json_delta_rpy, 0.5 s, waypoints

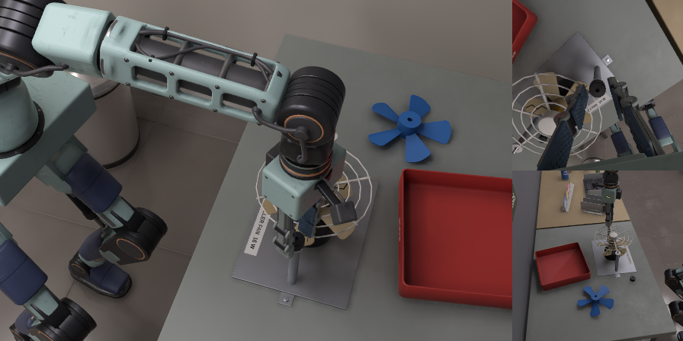R 622 10 152, 0 -1 -100, -20 -98 1, 35. Base. Camera 822 -453 1018, -29 50 -82, 86 51 0

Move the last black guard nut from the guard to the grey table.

{"arm": {"position": {"x": -0.5, "y": 0.7, "z": 0.7}, "rotation": {"roll": 0.2, "pitch": -0.4, "yaw": -66.3}}, "base": {"forward": 0.2, "left": 0.0, "turn_left": 0.0}}
